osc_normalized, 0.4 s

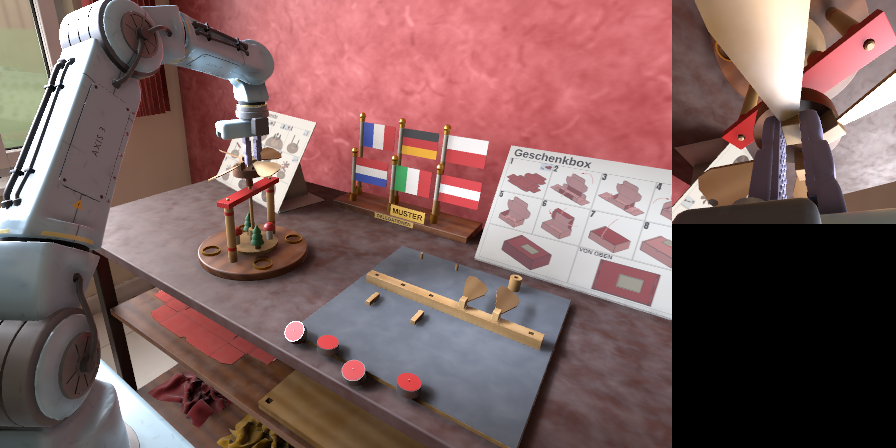R 599 241 251, 0 -1 -100, -97 26 0, 11. Base. Camera -8 -452 500, 73 55 -41, 61 -79 3

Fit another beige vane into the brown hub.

[-0.001, -0.013, -0.036, 0.000, 0.000, -0.015, 1.00, 0.000, 0.000, 0.000]
